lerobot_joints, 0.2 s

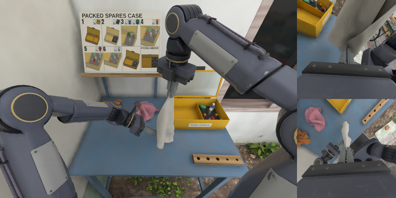R joints -31 20 7 64 -18 107 79, 410 -81 412, 0 1 -100, -70 -72 -1, 2. L joints -9 32 0 109 51 56 -99, 401 -29 177, -15 -86 -50, -92 -6 38, 1. Torso joints 475. Base. Head 0 41. Camera 57 0 697, 75 0 -66, 0 -100 0
{"right_j1.pos": -30.9, "right_j2.pos": 20.5, "right_j3.pos": 7.4, "right_j4.pos": 64.5, "right_j5.pos": -18.4, "right_j6.pos": 106.5, "right_j7.pos": 78.6, "right_grip.pos": 2, "left_j1.pos": -8.7, "left_j2.pos": 31.9, "left_j3.pos": 0.3, "left_j4.pos": 108.7, "left_j5.pos": 51.3, "left_j6.pos": 56.0, "left_j7.pos": -99.2, "left_grip.pos": 1, "t1.pos": 475.0, "forward.pos": 0.0, "left.pos": 0.0, "turn_left.pos": 0.0, "pan.pos": 0.1, "tilt.pos": 41.4}

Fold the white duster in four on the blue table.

{"right_j1.pos": -29.4, "right_j2.pos": 19.9, "right_j3.pos": 6.9, "right_j4.pos": 65.1, "right_j5.pos": -15.8, "right_j6.pos": 105.5, "right_j7.pos": 80.6, "right_grip.pos": 0, "left_j1.pos": -9.1, "left_j2.pos": 29.6, "left_j3.pos": -1.2, "left_j4.pos": 108.2, "left_j5.pos": 47.5, "left_j6.pos": 57.5, "left_j7.pos": -96.7, "left_grip.pos": 0, "t1.pos": 475.0, "forward.pos": 0.1, "left.pos": 0.2, "turn_left.pos": 0.0, "pan.pos": 0.0, "tilt.pos": 41.3}
